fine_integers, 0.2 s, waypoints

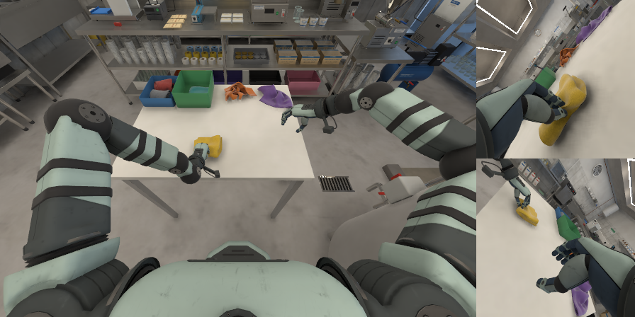R 579 -208 964, 9 15 -98, 52 84 18, 50, tips 13 8 104, 18 70 105, 3 71 105, -11 71 102. L 546 141 828, 46 -1 -89, -89 4 -46, 1, tips 11 -30 105, 18 -43 106, 3 -44 105, -11 -41 102. Base. Head 0 56. Camera 126 -1 1413, 56 0 -83, 0 -100 0
57901,-20850,96386,8428,29650,2659,5029,1291,760,10429,1759,7034,10517,306,7064,10518,-1064,7089,10231,54618,14062,82825,-19140,20004,-4785,114,1129,-2976,10515,1800,-4281,10566,335,-4418,10511,-1052,-4061,10247,0,0,0,0,9778

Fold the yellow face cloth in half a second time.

57929,-20833,96383,8454,29654,2638,5026,1285,703,10408,1709,7123,10474,388,7100,10520,-1032,7108,10178,54639,14070,82749,-19149,20010,-4778,2454,1282,-1826,10407,1808,-5958,10613,335,-5846,10512,-1102,-6046,10296,26,14,1,0,9782
